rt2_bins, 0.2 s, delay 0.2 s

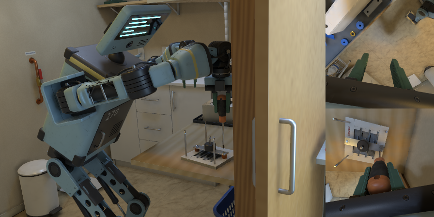R 608 -94 203, 0 0 -100, 99 11 0, 31. L 288 468 168, -1 0 -100, -90 -44 1, 46. Base. Camera 913 -1280 542, -40 88 -26, 92 40 -7

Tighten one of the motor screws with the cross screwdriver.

0 128 128 124 128 128 128 255 128 128 128 128 128 128 147 128 128 128
